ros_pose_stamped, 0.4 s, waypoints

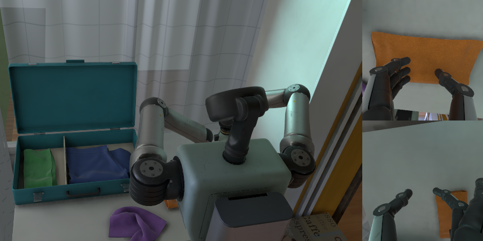R 564 -260 144, 8 -18 -98, -100 -1 -8, 43, tips 0 -31 145, 23 102 129, 0 30 147, -23 103 129. L 444 -72 49, -1 2 -100, 7 -100 -2, 51, tips 0 35 145, 23 -34 147, 0 -34 146, -23 -34 146. Base. Camera -670 447 1320, 76 -28 -59, -26 -96 13
right_pose: {position: {x: 0.5638, y: -0.2605, z: 0.1442}, orientation: {x: 0.706, y: -0.702, z: 0.092, w: 0.034}}
right_gripper: {position: 0.0430}
right_thumb: {thumb_x: 0.0000, thumb_y: -0.0312, thumb_z: 0.1449}
right_index: {index_x: 0.0230, index_y: 0.1022, index_z: 0.1291}
right_middle: {middle_x: 0.0000, middle_y: 0.0296, middle_z: 0.1465}
right_ring: {ring_x: -0.0230, ring_y: 0.1027, ring_z: 0.1291}
left_pose: {position: {x: 0.4443, y: -0.0717, z: 0.0494}, orientation: {x: -0.999, y: -0.036, z: 0.003, w: 0.010}}
left_gripper: {position: 0.0514}
left_thumb: {thumb_x: 0.0000, thumb_y: 0.0353, thumb_z: 0.1451}
left_index: {index_x: 0.0230, index_y: -0.0338, index_z: 0.1467}
left_middle: {middle_x: 0.0000, middle_y: -0.0339, middle_z: 0.1464}
left_ring: {ring_x: -0.0230, ring_y: -0.0340, ring_z: 0.1464}
base: {forward: 0.0000, left: 0.0000, turn_left: 0.000}

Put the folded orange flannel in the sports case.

right_pose: {position: {x: 0.5640, y: -0.2602, z: 0.1441}, orientation: {x: 0.706, y: -0.702, z: 0.092, w: 0.034}}
right_gripper: {position: 0.0433}
right_thumb: {thumb_x: 0.0000, thumb_y: -0.0313, thumb_z: 0.1449}
right_index: {index_x: 0.0230, index_y: 0.1025, index_z: 0.1292}
right_middle: {middle_x: 0.0000, middle_y: 0.0291, middle_z: 0.1464}
right_ring: {ring_x: -0.0230, ring_y: 0.1029, ring_z: 0.1292}
left_pose: {position: {x: 0.4497, y: -0.0729, z: 0.0253}, orientation: {x: -0.999, y: -0.037, z: 0.003, w: 0.011}}
left_gripper: {position: 0.0517}
left_thumb: {thumb_x: 0.0000, thumb_y: 0.0353, thumb_z: 0.1452}
left_index: {index_x: 0.0230, index_y: -0.0342, index_z: 0.1468}
left_middle: {middle_x: 0.0000, middle_y: -0.0344, middle_z: 0.1466}
left_ring: {ring_x: -0.0230, ring_y: -0.0347, ring_z: 0.1466}
base: {forward: -0.0002, left: 0.0000, turn_left: 0.000}
